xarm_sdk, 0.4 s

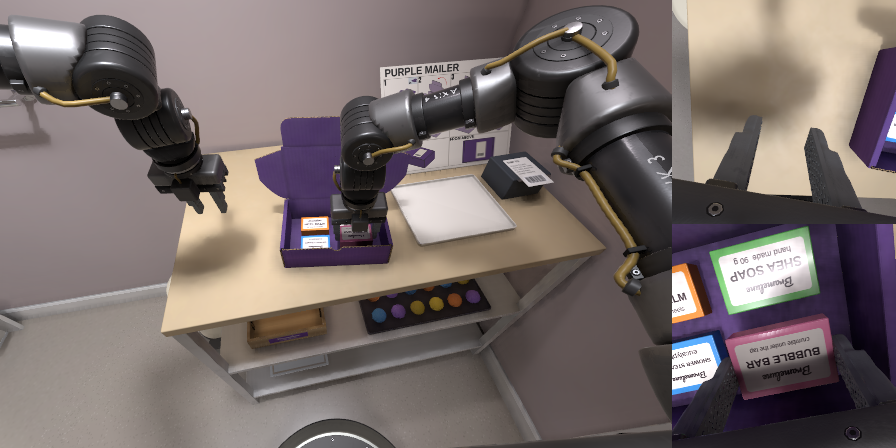R 546 -78 897, 13 -1 -99, -1 -100 1, 74. L 549 218 1002, 17 -1 -99, -2 -100 1, 36. Base. Head -4 49. Camera 129 -5 1409, 66 -4 -75, -7 -100 0
right.set_servo_cartesian([545.5, -78.3, 897.2, 179.2, -7.4, -0.6])
right.set_gripper_position(572)
left.set_servo_cartesian([549.0, 218.1, 1002.2, 179.7, -9.8, -1.1])
left.set_gripper_position(281)
base.move(0.0, 0.0, 0.0)
head.move(-3.7, 48.6)

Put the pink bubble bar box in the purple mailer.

right.set_servo_cartesian([545.5, -79.7, 863.4, 179.4, -7.7, -0.9])
right.set_gripper_position(496)
left.set_servo_cartesian([548.6, 218.3, 1002.3, 179.6, -9.8, -1.1])
base.move(0.2, 0.0, 0.0)
